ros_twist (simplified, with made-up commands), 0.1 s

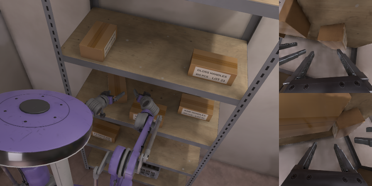R 593 -100 127, 77 39 -51, -22 91 36, 60. L 545 34 127, 87 -17 -46, 4 96 -29, 80. Camera -284 -265 1186, 63 12 -77, 27 -96 7

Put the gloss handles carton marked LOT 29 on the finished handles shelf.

right_twist: {linear: {x: 0.075, y: 0.207, z: 0.000}, angular: {x: 0.02, y: 0.11, z: 0.13}}
right_gripper: {position: 0.060}
left_twist: {linear: {x: 0.039, y: 0.105, z: -0.002}, angular: {x: -0.01, y: 0.08, z: 0.09}}
left_gripper: {position: 0.080}
